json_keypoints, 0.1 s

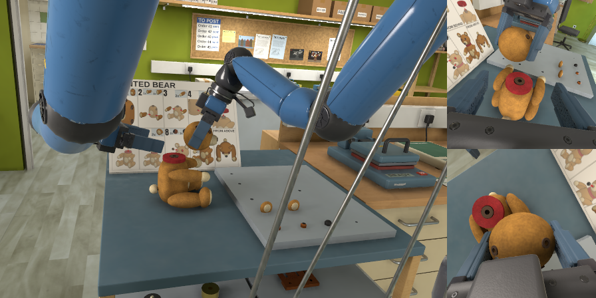R 627 -107 157, 20 37 -91, 84 -55 -4, 84. L 609 29 170, -2 -96 -29, -100 1 1, 94. Base. Camera -154 304 417, 80 -51 -31, -51 -85 8
{"right": {"points": [603.9, -150.9, 266.4, 583.9, -78.4, 159.4, 670.9, -135.4, 155.1]}, "left": {"points": [610.6, 143.6, 204.3, 551.6, 29.6, 170.1, 665.6, 27.9, 168.9]}, "base": [0.0, 0.0, 0.000]}

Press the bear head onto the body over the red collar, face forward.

{"right": {"points": [598.0, -107.6, 288.5, 571.6, -39.9, 181.9, 659.3, -75.4, 179.7]}, "left": {"points": [610.5, 143.8, 204.3, 551.5, 29.7, 170.2, 665.5, 28.1, 169.0]}, "base": [0.0, -0.1, 0.000]}
